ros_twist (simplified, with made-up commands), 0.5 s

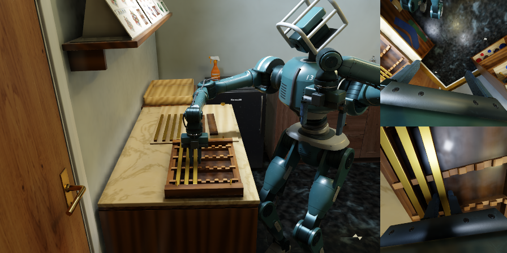R 563 -174 43, 1 0 -100, -77 64 0, 23. L 410 281 300, -1 0 -100, 0 100 0, 110. Base. Camera 1290 758 708, -56 -73 -39, -78 62 -4

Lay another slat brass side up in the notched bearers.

right_twist: {linear: {x: -0.026, y: -0.071, z: 0.111}, angular: {x: 0.00, y: 0.00, z: 0.00}}
right_gripper: {position: 0.030}
left_twist: {linear: {x: 0.000, y: 0.000, z: 0.000}, angular: {x: 0.00, y: 0.00, z: 0.00}}
left_gripper: {position: 0.110}
cmd_vel: {linear: {x: 0.000, y: 0.000}, angular: {z: 0.000}}
